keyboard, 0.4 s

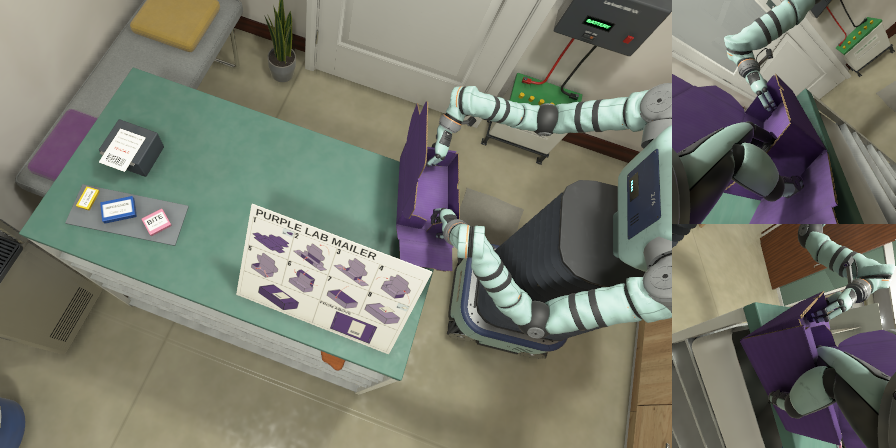R 362 1205 712, -44 90 0, -12 -6 -99, 3, tips 14 32 103, 17 48 104, 3 49 104. L 369 1167 474, -15 99 2, 8 3 -100, 24, tips 13 -22 104, 17 -58 105, 4 -59 105. Base. Camera 2101, 7 92 38, 100 -8 0

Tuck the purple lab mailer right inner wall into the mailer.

R> x3 L> d1 f3 x3 thumb 1 -4 0 index 0 3 0 middle 0 3 0
